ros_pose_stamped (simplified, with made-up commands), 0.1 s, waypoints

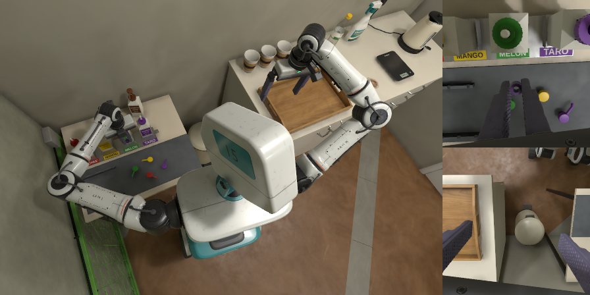R 360 -289 521, 0 0 -100, 0 100 0, 128. L 483 338 163, 0 0 -100, 25 -97 0, 16. Base. Camera -61 159 1231, 34 -22 -91, -29 -95 12
right_pose: {position: {x: 0.3598, y: -0.2886, z: 0.5211}, orientation: {x: 0.000, y: 1.000, z: 0.000, w: 0.000}}
right_gripper: {position: 0.1280}
left_pose: {position: {x: 0.4833, y: 0.3383, z: 0.1633}, orientation: {x: -0.992, y: -0.124, z: 0.001, w: 0.000}}
left_gripper: {position: 0.0160}
base: {forward: 0.0000, left: 0.0000, turn_left: 0.000}

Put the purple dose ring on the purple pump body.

right_pose: {position: {x: 0.3602, y: -0.2891, z: 0.5211}, orientation: {x: 0.000, y: 1.000, z: 0.000, w: 0.000}}
left_pose: {position: {x: 0.5467, y: 0.2765, z: 0.2399}, orientation: {x: -0.992, y: -0.123, z: 0.000, w: 0.000}}
left_gripper: {position: 0.0118}
base: {forward: -0.0002, left: 0.0000, turn_left: 0.000}
